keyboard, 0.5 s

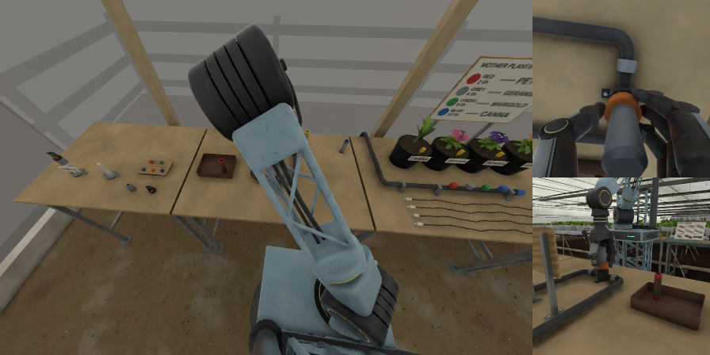R 39 738 570, 0 100 0, -2 0 -100, 55, tips 0 -37 176, 30 26 176, 0 41 179, -30 25 176. Camera 817, 0 81 59, 100 0 0

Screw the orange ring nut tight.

> d1 s1 q21 z19 thumb 0 -15 0 index 0 18 1 middle 0 10 -1 ring 0 18 1
